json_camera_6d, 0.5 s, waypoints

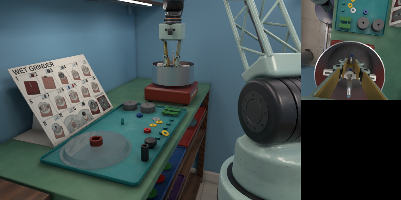R 113 -160 1270, 0 95 31, -93 -11 35, 29. Base. Camera 408, 0 -95 -31
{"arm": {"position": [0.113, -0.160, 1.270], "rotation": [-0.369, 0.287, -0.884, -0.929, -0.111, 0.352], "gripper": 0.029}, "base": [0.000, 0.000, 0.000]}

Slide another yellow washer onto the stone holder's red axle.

{"arm": {"position": [0.113, -0.166, 1.268], "rotation": [-0.353, 0.287, -0.891, -0.936, -0.106, 0.336], "gripper": 0.044}, "base": [0.000, 0.000, 0.000]}
